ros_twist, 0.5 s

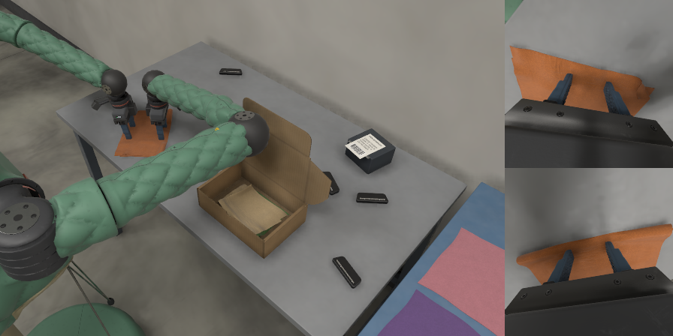R 671 178 14, -2 2 -100, -73 -69 0, 60. L 590 266 15, 5 -5 -100, 73 69 0, 59. Base. Camera 25 -889 1052, 51 48 -72, 69 -72 1

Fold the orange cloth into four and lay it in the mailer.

right_twist: {linear: {x: 0.000, y: 0.000, z: 0.003}, angular: {x: 0.00, y: -0.01, z: 0.00}}
right_gripper: {position: 0.053}
left_twist: {linear: {x: 0.001, y: 0.000, z: 0.002}, angular: {x: 0.00, y: 0.01, z: 0.00}}
left_gripper: {position: 0.053}
cmd_vel: {linear: {x: 0.000, y: 0.000}, angular: {z: 0.000}}
